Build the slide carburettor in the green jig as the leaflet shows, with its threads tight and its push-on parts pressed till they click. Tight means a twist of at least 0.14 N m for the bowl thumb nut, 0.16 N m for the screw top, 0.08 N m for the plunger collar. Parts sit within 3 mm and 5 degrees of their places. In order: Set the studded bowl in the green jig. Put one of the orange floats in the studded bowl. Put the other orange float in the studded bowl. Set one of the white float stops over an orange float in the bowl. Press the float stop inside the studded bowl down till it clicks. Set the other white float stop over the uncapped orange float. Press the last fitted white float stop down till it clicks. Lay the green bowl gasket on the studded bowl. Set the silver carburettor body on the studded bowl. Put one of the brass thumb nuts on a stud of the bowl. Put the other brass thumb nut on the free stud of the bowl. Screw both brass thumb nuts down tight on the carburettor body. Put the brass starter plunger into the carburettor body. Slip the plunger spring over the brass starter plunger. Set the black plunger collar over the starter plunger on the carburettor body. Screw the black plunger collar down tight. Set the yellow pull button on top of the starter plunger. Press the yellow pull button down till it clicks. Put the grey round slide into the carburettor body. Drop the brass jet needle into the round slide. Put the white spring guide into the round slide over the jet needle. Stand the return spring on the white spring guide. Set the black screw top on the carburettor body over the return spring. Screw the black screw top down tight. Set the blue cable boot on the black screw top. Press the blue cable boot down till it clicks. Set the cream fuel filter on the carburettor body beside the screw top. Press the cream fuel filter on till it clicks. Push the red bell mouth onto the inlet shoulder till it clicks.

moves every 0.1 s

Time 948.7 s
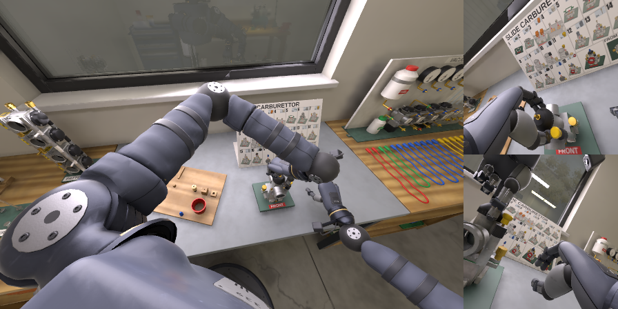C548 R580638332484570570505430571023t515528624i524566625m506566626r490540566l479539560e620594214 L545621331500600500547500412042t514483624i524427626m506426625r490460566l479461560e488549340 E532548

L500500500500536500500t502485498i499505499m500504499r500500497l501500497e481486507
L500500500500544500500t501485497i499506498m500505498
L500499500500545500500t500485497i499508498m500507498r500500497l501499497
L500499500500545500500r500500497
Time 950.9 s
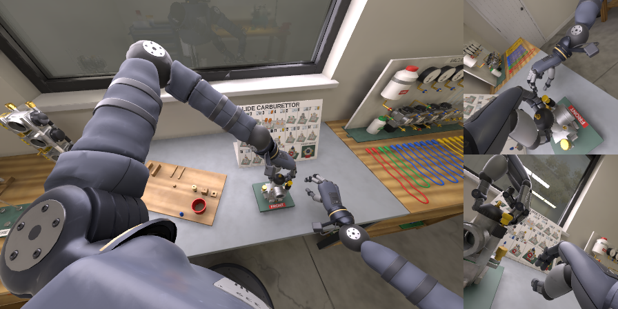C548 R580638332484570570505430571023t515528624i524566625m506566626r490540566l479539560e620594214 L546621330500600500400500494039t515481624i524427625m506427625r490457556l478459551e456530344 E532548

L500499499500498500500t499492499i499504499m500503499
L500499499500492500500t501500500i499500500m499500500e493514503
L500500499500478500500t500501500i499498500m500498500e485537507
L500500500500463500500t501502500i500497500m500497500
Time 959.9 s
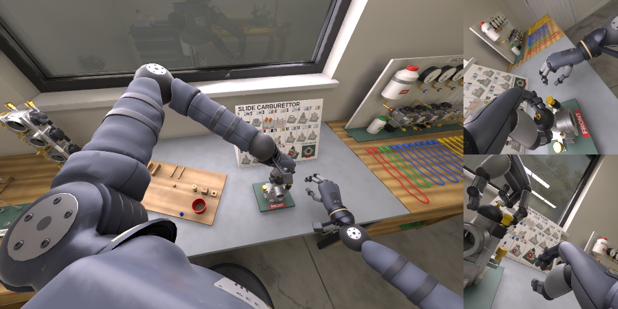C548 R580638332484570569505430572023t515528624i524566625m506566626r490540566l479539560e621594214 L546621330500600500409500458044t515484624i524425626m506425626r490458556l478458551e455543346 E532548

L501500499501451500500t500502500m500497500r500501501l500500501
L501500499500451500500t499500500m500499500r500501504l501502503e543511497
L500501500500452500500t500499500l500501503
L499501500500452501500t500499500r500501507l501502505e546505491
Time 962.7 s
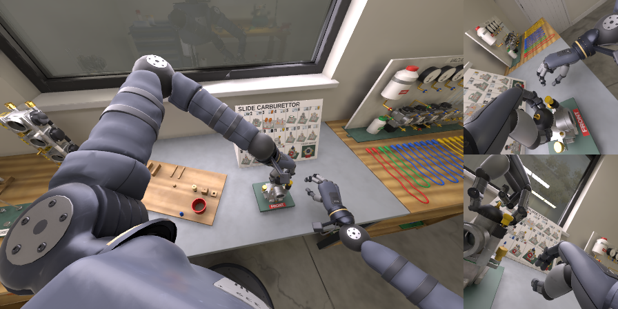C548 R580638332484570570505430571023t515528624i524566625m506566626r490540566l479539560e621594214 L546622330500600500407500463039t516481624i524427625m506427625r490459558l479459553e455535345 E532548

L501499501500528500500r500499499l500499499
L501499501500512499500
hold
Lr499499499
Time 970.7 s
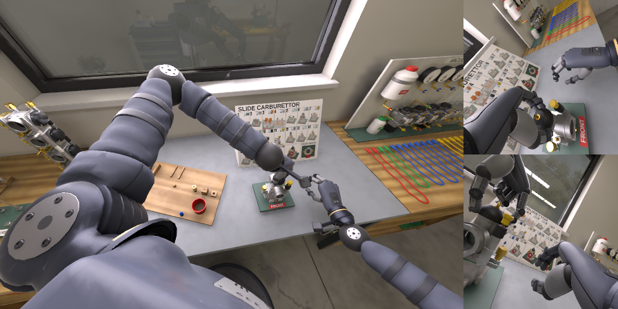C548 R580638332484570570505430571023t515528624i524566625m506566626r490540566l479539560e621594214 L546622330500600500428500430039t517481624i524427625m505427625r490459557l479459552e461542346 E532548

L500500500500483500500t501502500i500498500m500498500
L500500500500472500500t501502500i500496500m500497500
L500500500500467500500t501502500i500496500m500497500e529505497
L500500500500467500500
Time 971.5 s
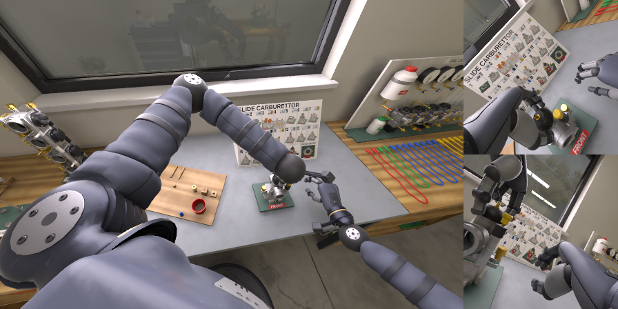C548 R580639332484570570505430571023t515528624i524566625m506566626r490540566l479539560e620595214 L546622330500600500475500403048t517485625i524422625m506422625r490460559l478460553e474546345 E532548

L500500500500500500500t498496500i500503500m501503500r500500507l500501506
L501500500500497500500t499487500i500511500m501512500
L501500500500494500500i500511500
L500500500500497500500t500496499i499499500m500500499
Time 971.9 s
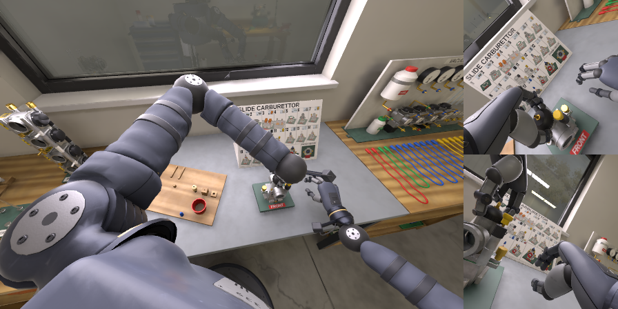C548 R580638332484570570505430571023t515528624i524566625m506566626r490540566l479539560e620595214 L546622331500600500480500402040t514482625i524428626m507427626r490460566l478461559e475547344 E532548

L499500500500503500500t502488497i499500499m499502497r500500498l501499498
L499501500500512500500t503480495i499504499m499506497r500500497
L500500500500521500500i499507499m499508498l501499497
L500499501500526500500t501480495i499510498m500511497r500500497e478491503
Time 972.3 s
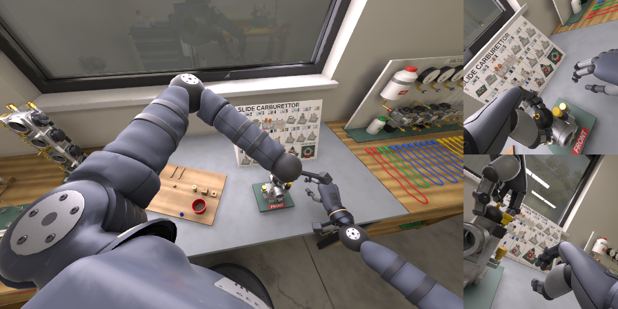C548 R580638332484570570505430571023t515528624i524566625m506566626r490540566l479539560e620595214 L546623330500600500469500405039t517480624i524426625m506425625r490460564l479460557e471546345 E532548

L500499501500527500500t498480496r500500497l500500498
L501499500500527500500t495480496m501509498l500500498
L501499500500527500500t493480495r500500497l500500498
L500500501500518499500e486495500
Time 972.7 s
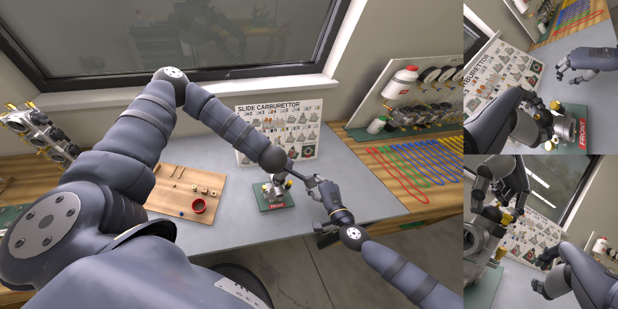C548 R580638332484570570505430571023t515528624i524566625m506566626r490540566l479539560e621594214 L546622330499600500435500424038t521480625i523427625m505427625r490460561l479460555e462543346 E532548

Lt492480495r500499497l500499498
hold
Lt491480495l500499498
Lt493484496i500507499m501507498
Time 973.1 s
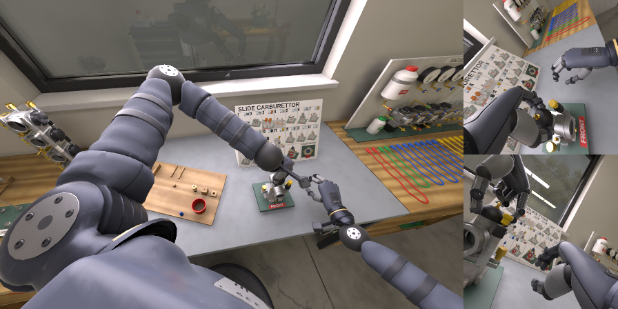C548 R580638332484570570505430571023t515528624i524566625m506566626r490540566l479539560e620594214 L546622330500600500428500431038t520480624i523427625m505427625r491459558l478459552e460542346 E532548

L500500501500498500500t497494499i500502500m500503499l501500500
L500500501500494500500t500501500i500499500m500499500r500500501l500501501
L500500501500484500500t500502500i500498500m500498500
L500500501500473500500t500503500i500497500m500497500l500500501
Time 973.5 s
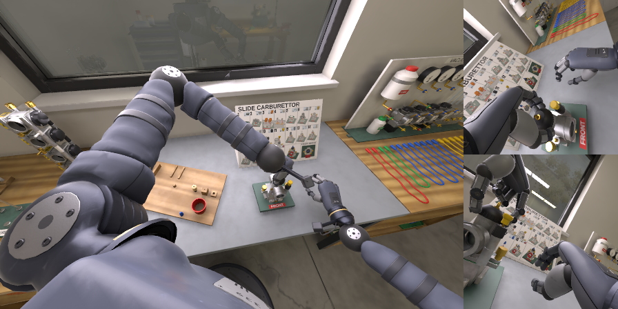C548 R580638332484570570505430571023t515528624i524566625m506566626r490540566l479539560e621594214 L546622330500600500436500423042t521483625i524426625m505426625r491459558l478460553e463543346 E532548

L500500500500466500500t500502500i500496500m500496500e530508497
L500500499500466501500i500498500m500497500
L501500499500478501500
Lt499501500r500500502l500500502
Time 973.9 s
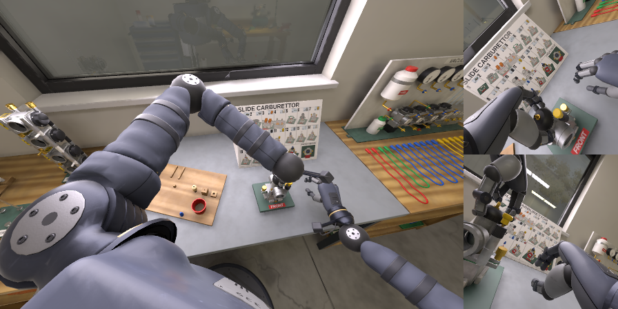C548 R580638332484570570505430571023t515528624i524566625m506566626r490540566l479539560e620595214 L546622330500600500472500404047t520484625i524423625m505422625r491459558l479459553e473547345 E532548

L499500500t497501500i500499500l500500503
L499500500500500500500t496500500m501500500
Lt496496499i500503500m501503500r499501506l501502505
L500500499500497500500t497488499i500511500m501511500
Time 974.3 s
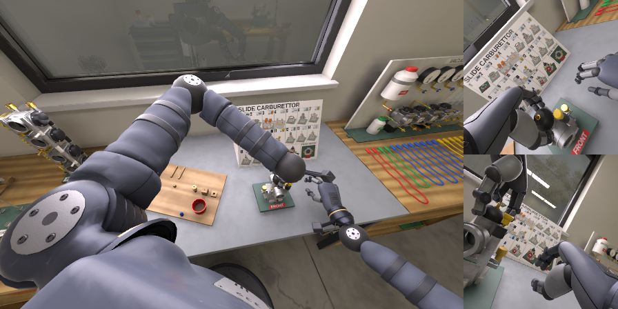C548 R580638332484570570505430571023t515528624i524566625m506566626r490540566l479539560e621595214 L546622330500600500475500403048t517485625i524422625m506422625r491459561l478459556e474547345 E532548

L500500499500494500500t498488500i500511500m500512500
Lt500496500i499499500m500499500
L499500500500502500500t501488498i499501499m500502498r500499498l500500498e499495500
L499500500500513500500t502480495i498505498m499505496r500500497
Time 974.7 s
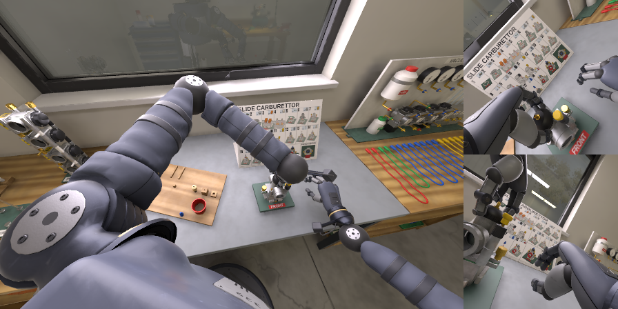C548 R580638332484570570505430571023t515528624i524566625m506566626r490540566l479539560e620595214 L546622330500600500479500402041t515481625i524426625m507425626r490460565l479461559e475547344 E532548

L499500500500522500500i499507498m499508497l501500497
L500499501500526500500t500480495i499511498m500511497r500500497l501499497
L500499501500527500500i499512498r500500497
L501499501500527499500t495481495m501510498l500500498e476492502
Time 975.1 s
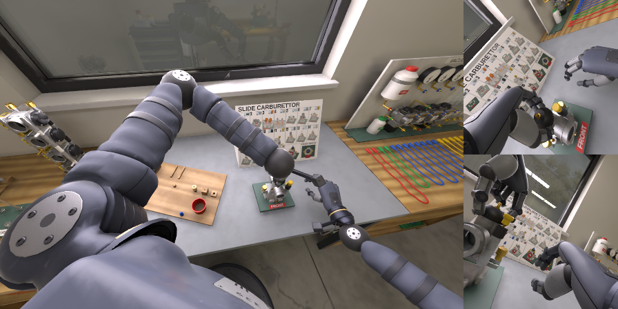C548 R580638332484570570505430571023t515528624i524566625m506566626r490540566l479539560e621594214 L546622330499600500452500413038t520479624i523426625m505427624r490460562l479461556e467544346 E532548

L502499500500527499500t494480495m501508498r500499497l500500498
L501499499500518500500
L501500498500508500500t490480495i500512498r500499497l500499498
hold
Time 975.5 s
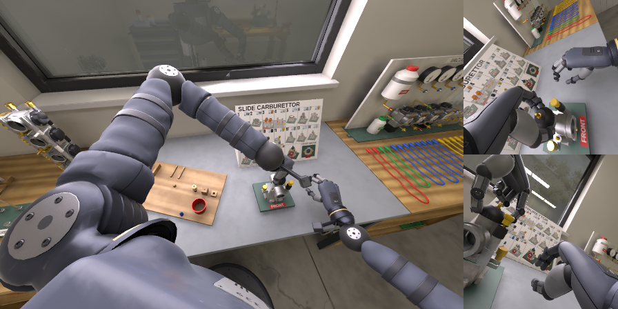C548 R580638332484570570505430571023t515528624i524566625m506566626r490540566l479539560e621594214 L546621330500600500428500431038t522480624i523426625m505428625r490459559l479460554e461542346 E532548

Lt489480495r500499498l500499498
hold
Lt493484496i500508498m501507498
Lt497494499i500503499m500503499
Lt500501500i500499500m500499500r500501501l500500501
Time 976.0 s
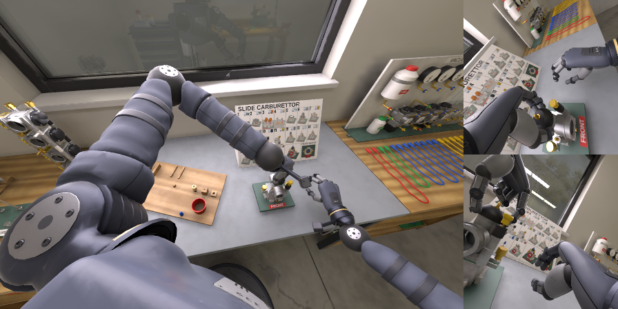C548 R580638332484570570505430571023t515528624i524566625m506566626r490540566l479539560e621594214 L546622330500600500428500431039t520481624i524427625m505427625r490458557l478459552e460542346 E532548

Lt500502500i499498500m500498500
Lt500502500i500496500m500497500
Lt500503500i500495500m500496500
Lt497504500m500496500r500500503l500500502
Lt496503500i500497500m501497500r500500504
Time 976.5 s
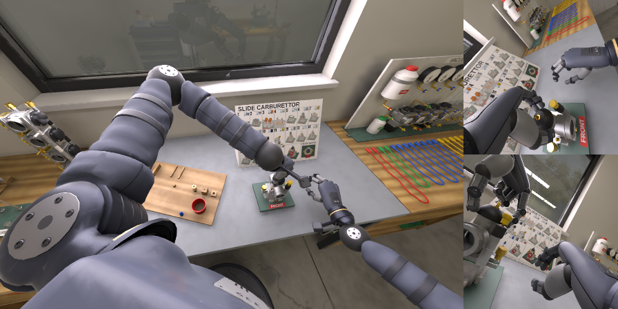C548 R580638332484570570505430571023t515528624i524566625m506566626r490540566l479539560e621594214 L546622330500600500427500431048t520485624i524422625m505422625r490459558l478459553e460542346 E532548

Lt496502500l501502503
Lt497500500l501502503
Lt498500500m500499500r500500502l501501503
Lr500500502l501501502
L500499500r500500502l500500502
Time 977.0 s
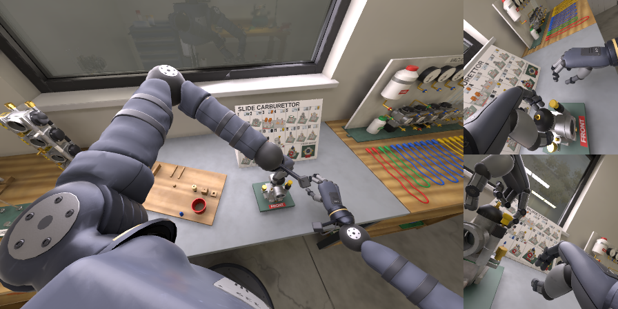C548 R580638332484570570505430571023t515528624i524566625m506566626r490540566l479539560e621594214 L546622330500600500427500431051t516486624i524420625m506420625r490459563l479461557e460542346 E532548

L500495500r500500502l500500502
L500489500r500500502
L500483500
L500481499
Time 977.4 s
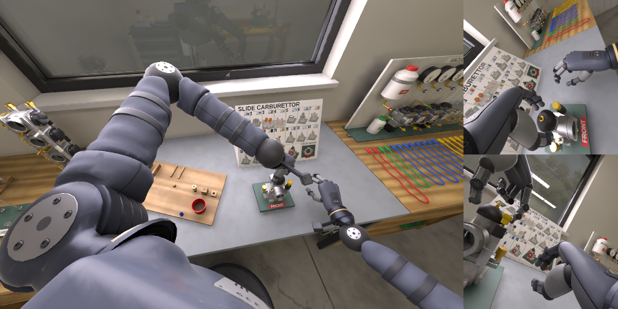C548 R580638332484570570505430571023t515528624i524566625m506566626r490540566l479539560e621594214 L546618330500600500427500431051t515486624i524420625m506420625r490459565l479461559e459540346 E532548

L500486500
hold
hold
hold
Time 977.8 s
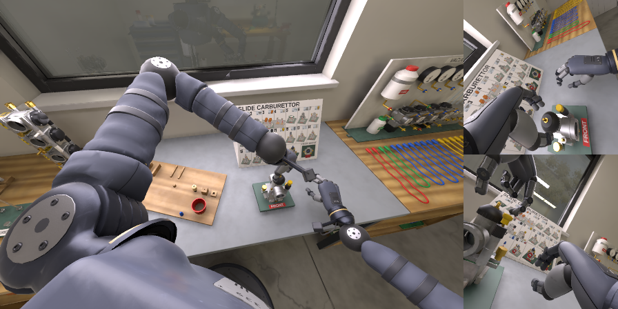C548 R580638332484570570505430571023t515528624i524566625m506566626r490540566l479539560e621594214 L546614330500600500427500431051t515486624i524420625m506420625r490459565l479461559e458538346 E532548

L499491500t500492500i500507500m500507500e498492499
L498482500t500488500i500512500m500511500e495486498
L491480502500502500500t500488500i500512500m500511500e484487498
L480485504500506500500t500495499i500502500m500502500e471491497
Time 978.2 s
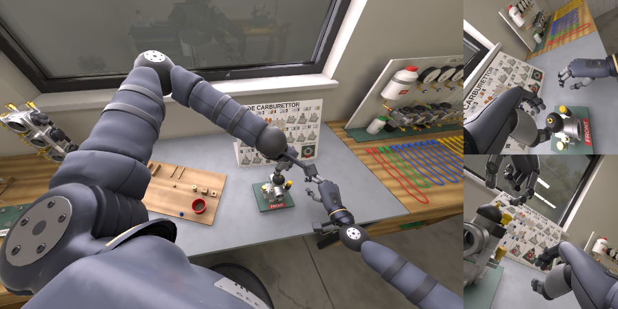C548 R580638332484570570505430571023t515528624i524566625m506566626r490540566l479539560e620594214 L544609331500600500427500432031t516476625i524431625m506430625r490459565l479461559e455534345 E532548

L467497508500511500500t501478494i499510498m500510497r500500499l500499498e454499496
L456509511500515500500t500498500i500501500m500502500r500500501l501500500e440508493
L449517512500516500500t501482494i499511497m500510497r500500499l500500499e432513488
L447518512500517500500t499508503i500498501m500499502r500500501l500500501e432516481
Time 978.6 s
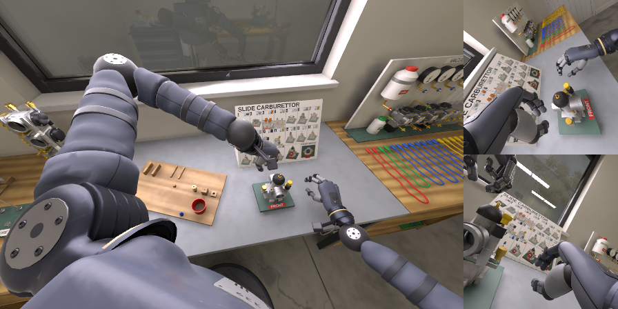C548 R580638332484570570505430571023t515528624i524566625m506566626r490540566l479539560e620595214 L527611335500600500415500447014t516465622i523436624m506436624r490459565l479461559e432536342 E532548

L448518511499517500500t501490497i499505499m500505499r500500499l500500499e432524474
L448519509499517500500t499511503i501495502m500496502r500500501l500500501e435528468
L448519506500517500500e442526464
L447519501501518500500e450520461
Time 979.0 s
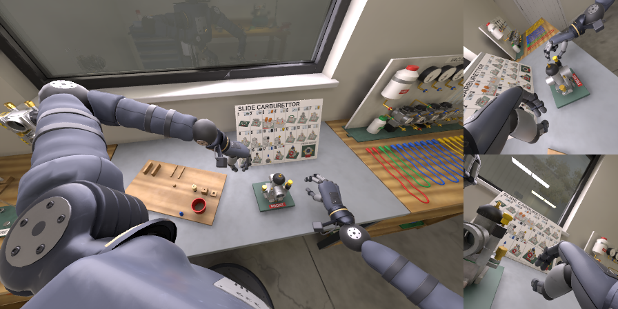C548 R580637332484570569505430572023t515528624i524566625m506566626r490540566l479539560e621594214 L508617338500600499406500467013t516465623i523437625m506437624r490459565l478461559e405546329 E532548

L447520493501519501500
L449520486500519501500
L452520480500519500500
L454520475500518500500
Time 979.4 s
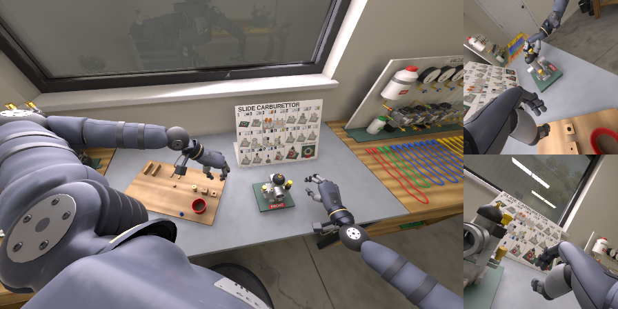C548 R580638332484570570505430571023t515528624i524566625m506566626r490540566l479539560e621594214 L483627333500600500400500496023t515472624i524434625m506434625r490459566l478461559e388553311 E532548

L456519470500518501500
L457518468500518501500
L459518468500517500500
L460517469500517500500
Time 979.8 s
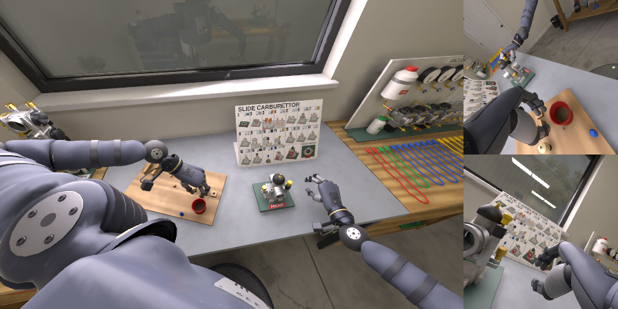C548 R580638332484570570505430571023t515528624i524566625m506566626r490540566l479539560e621594214 L465635320500600500402500521023t515472624i524434625m506434625r490459566l478461559e379555293 E532548

L465515472500515500500
L471513477500512501500
L481512486500508501500
L490510493
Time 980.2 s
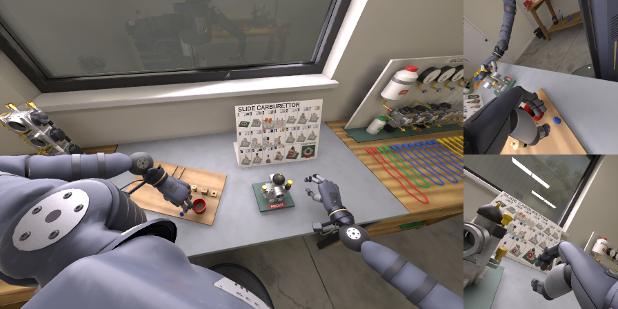C548 R580638332484570570505430571023t515528624i524566625m506566626r490540566l479539560e621595214 L453641311500600500407500537023t515472624i524434625m506434625r490459566l478461559e376554283 E532548

L497506498500502500500
hold
hold
hold
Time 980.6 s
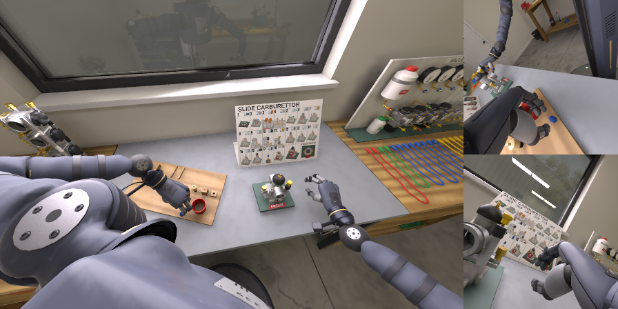C548 R580638332484570570505430571023t515528624i524566625m506566626r490540566l479539560e620594214 L452643310500600500408500539023t515472624i524434625m506434625r490459566l478461559e376554283 E532548

L499503497e500495503
L497508494e501493505
L497512494e502492510
L499514497e504494515
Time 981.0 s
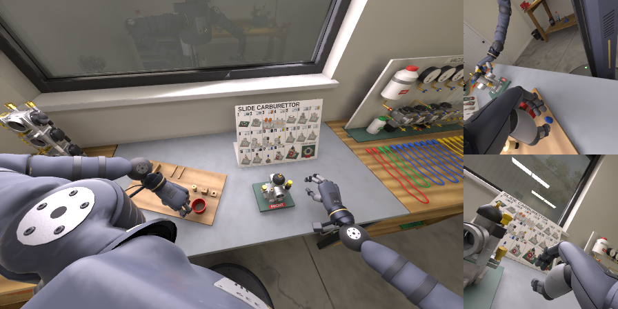C548 R580638332484570570505430571023t515528624i524566625m506566626r490540566l479539560e621594214 L451645308500600500408500539023t515472624i524434625m506434625r490459566l478461559e376552286 E532548

L500513499e504497516
L500510500e504498512
L500505500
hold
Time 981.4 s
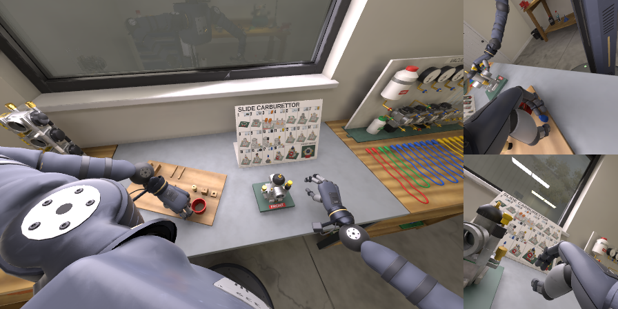C548 R580638332484570570505430571023t515528624i524566625m506566626r490540566l479539560e620595214 L451650308500600500408500539023t515472624i524434625m506434625r490459566l478461559e378551291 E532548

hold
hold
hold
Lt500496500i500504500m500504500
Lt500495500i500505500
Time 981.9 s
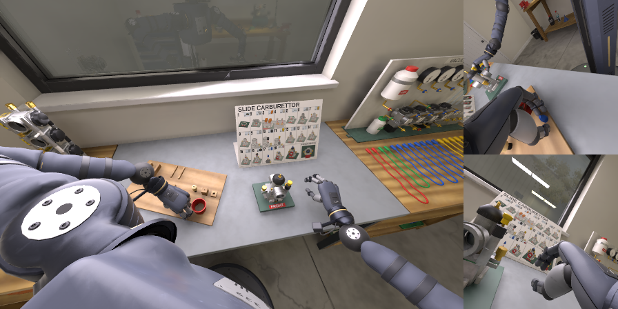C548 R580638332484570570505430571023t515528624i524566625m506566626r490540566l479539560e620595214 L451650308500600500408500539022t515471624i524435625m506435625r490459566l478461559e378551291 E532548

Li500505500m500505500
Lt500496500i500505500m500505500
Lt500497500i500505500m500505500
Lt500497500i500505500m500505500
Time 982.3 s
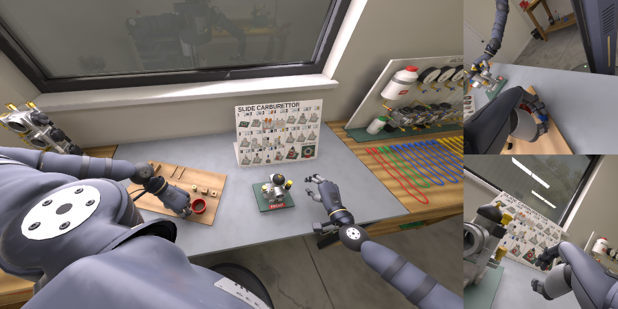C548 R580638332484570570505430571023t515528624i524566625m506566626r490540566l479539560e620595214 L451650308500600500408500539010t515466624i524441626m506441625r490459566l478461559e378551291 E532548

Lt500497500i500506500m500505500
Lt500501500i500506500m500503500
Lt500498499i499502499m500501499
Lt501492497i499502498m500502498r500500498l501500499
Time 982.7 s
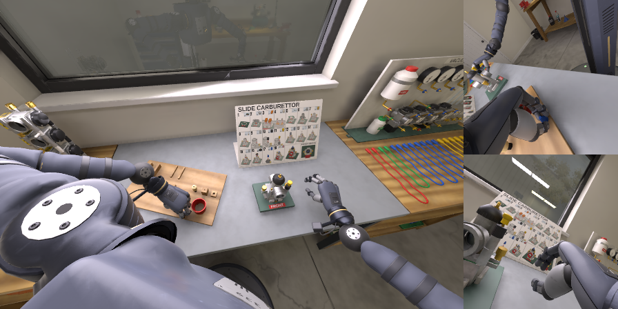C548 R580638332484570570505430571023t515528624i524566625m506566626r490540566l479539560e620595214 L451650308500600500408500539007t515467625i524446626m506444626r490459566l478461559e378551291 E532548

Lt501489497m500502498r500500497l501500497
Lt501493498i499501499m500502499
Lt500495499i499503499r500500497l501500497
Lt500496499m500503499r500500497l500500498
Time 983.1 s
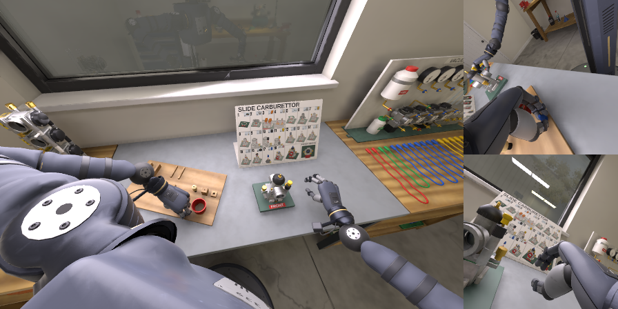C548 R580638332484570570505430571023t515528624i524566625m506566626r490540566l479539560e620595214 L451650308500600500408500539006t515464624i524444625m506443625r490459563l479461556e378551291 E532548

Ll500500498
L500499500r500500497l500499498
L500492500t501495499
L501483501t501494499r499499498
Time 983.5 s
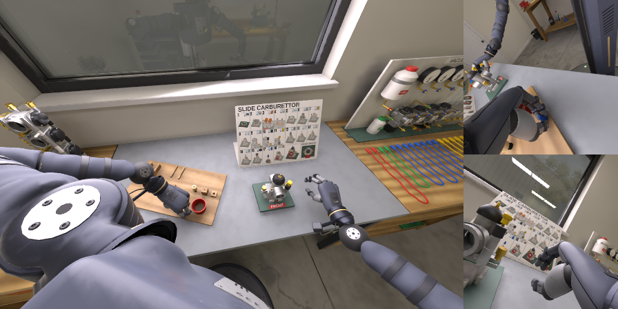C548 R580638332484570570505430571023t515528624i524566625m506566626r490540566l479539560e620595214 L451649308500600500408500539006t515464624i524444625m506443625r491460560l479460554e378550290 E532548

L507475503500499500500l500499499
L514471507500498500500r499499499l500499499
L525473514500494500500t500494498r500499498l500499499
L535478520500490500500i499504499l500499499
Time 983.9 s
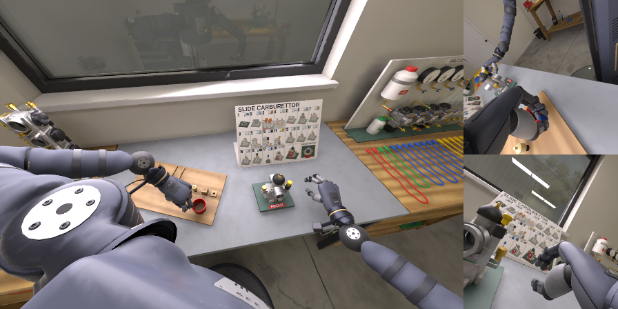C548 R580638332484570570505430571023t515528624i524566625m506566626r490540566l479539560e621595214 L455639310500600500407500537005t515464624i524444625m506443625r490459558l478459553e377550288 E532548

L542480523500488500500r500499499
L544480523500488500500m500504498r500499499l500500499
L544480522500488500500t501493498
L544480521500488500500
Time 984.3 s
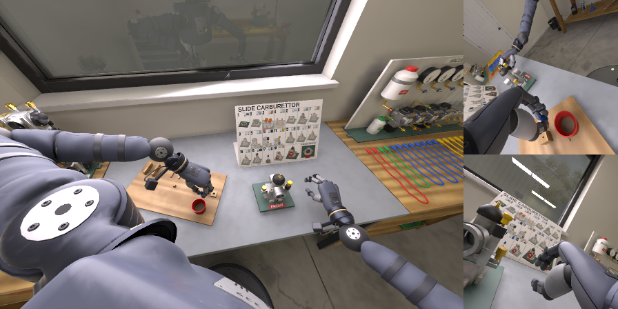C548 R580638332484570570505430571023t515528624i524566625m506566626r490540566l479539560e620595214 L475629321500600500402500519005t515464624i524444626m506444625r490457557l478459552e383551303 E532548

L545480520500488500500
L546480518500489499500
L547480515500489499500
L548479512500488500500
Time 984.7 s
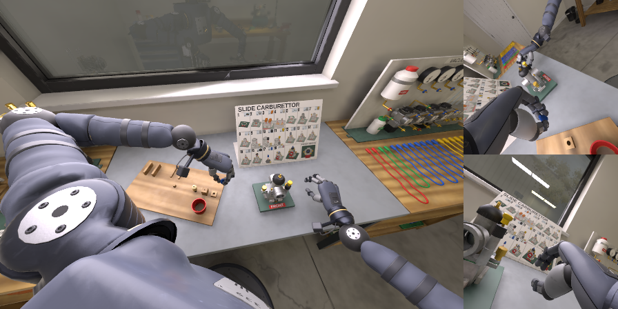C548 R580638332484570570505430571023t515528624i524566625m506566626r490540566l479539560e620595214 L494621329500600500400500503005t515464624i524444626m506444625r490457557l478459551e394553319 E532548

L549480508500488500500e538496538
L549480505500488500500e542493535
L549480502500488500500e545493533
L549480499500488499500e549494529
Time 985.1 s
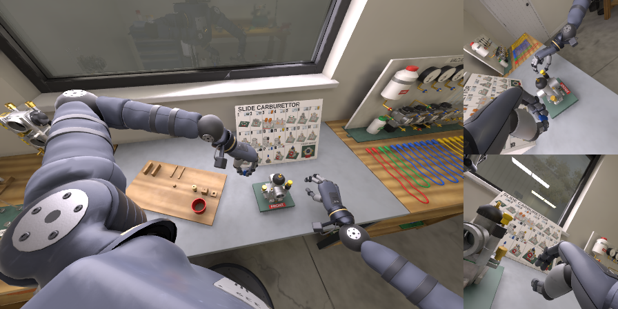C548 R580638332484570570505430571023t515528624i524566625m506566626r490540566l479539560e621594214 L513613331499600500401499488005t515464624i524444626m506444625r490457557l478459551e413551334 E532548

L549480498500488499500e552493525
L549480497501488500500
L546483498501488500500
L542487498500488499500
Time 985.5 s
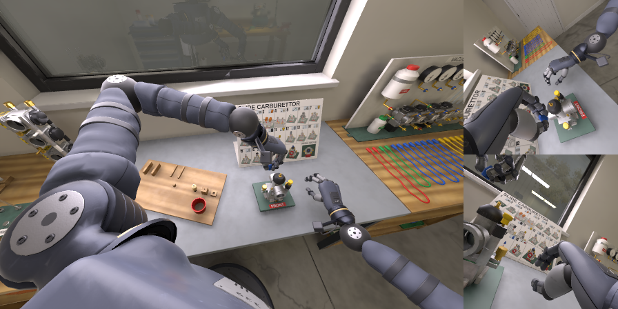C548 R580637332484570570505430571023t515528624i524566625m506566626r490540566l479539560e621594214 L536603331499600501405500469005t515464624i524444626m506444625r490457557l478459551e435546344 E532548

L531502498500492499500
L519516499500497500500
L508521500
L502517500
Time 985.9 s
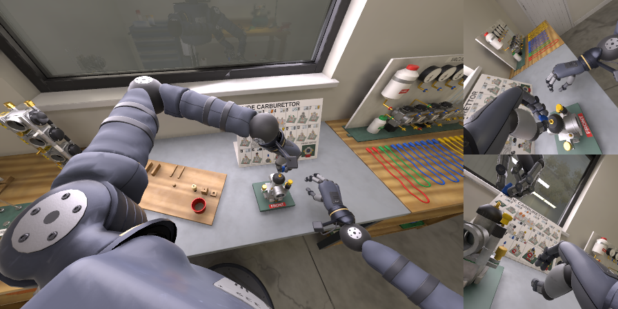C548 R580637332484570570505430571023t515528624i524566625m506566626r490540566l479539560e621594214 L546607330499600500408500462005t515464624i524444626m506444625r490457557l478459551e446549346 E532548

L500509500
hold
hold
hold
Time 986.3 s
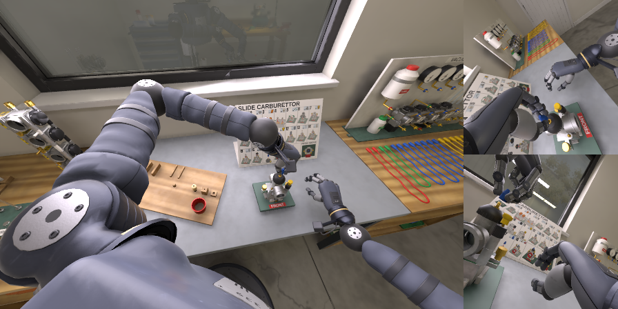C548 R580637332484570570505430571023t515528624i524566625m506566626r490540566l479539560e621594214 L546609330500600500407500462005t515464624i524444626m506444625r490457557l478459551e447551346 E532548

L499500500
hold
hold
L499500500
hold
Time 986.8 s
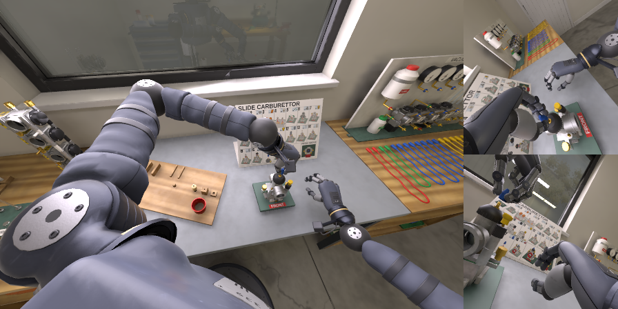C548 R580637332484570570505430571023t515528624i524566625m506566626r490540566l479539560e621594214 L546609330500600500407500462005t515464624i524444626m506444625r490457557l478459551e446551346 E532548

hold
hold
L499501499499500498500
L499502500498500497500
L499504500498500497500
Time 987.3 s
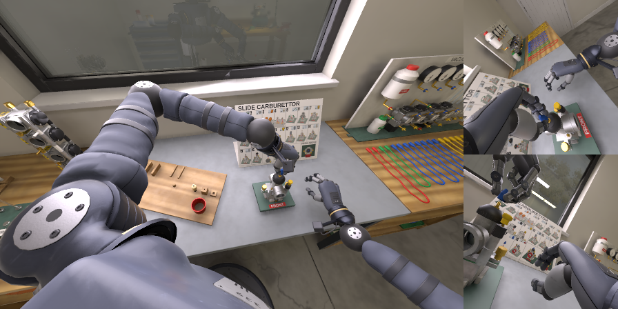C548 R580637332484570570505430571023t515528624i524566625m506566626r490540566l479539560e621594214 L545610330501600499407501462005t515464624i524444626m506444625r490457557l478459551e444552346 E532548

L499506500498500498500
L499508500
L500508500e500501500
L500505500
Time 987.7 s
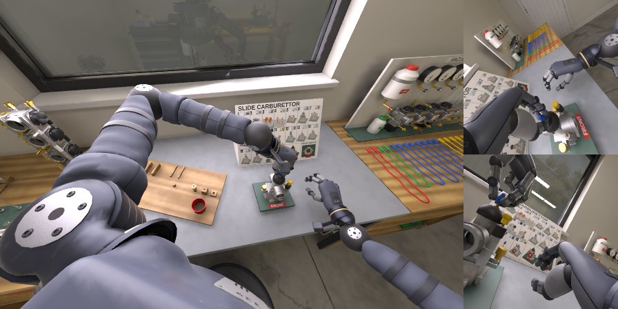C548 R580637332484570570505430571023t515528624i524566625m506566626r490540566l479539560e621594214 L545612330504600497407502462005t515464624i524444626m506444625r490457557l478459551e444553346 E532548

hold
hold
hold
hold
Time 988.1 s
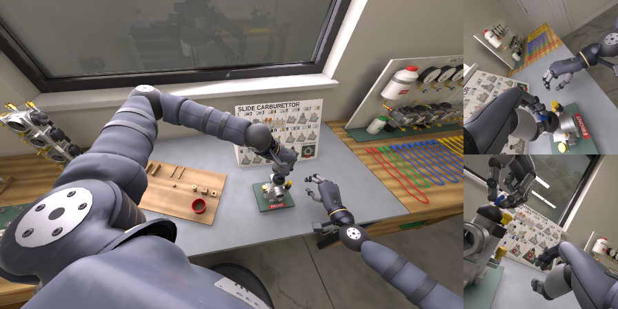C548 R580638332484570570505430571023t515528624i524566625m506566626r490540566l479539560e621594214 L545614330504600497407502462005t515464624i524444626m506444625r490457557l478459551e444554346 E532548

hold
Lt500496499i500502499m500502499
Lt500501500i500501500m500501500
Lt500502500i500498500m500499500
Lt500503500i500497500m500497500
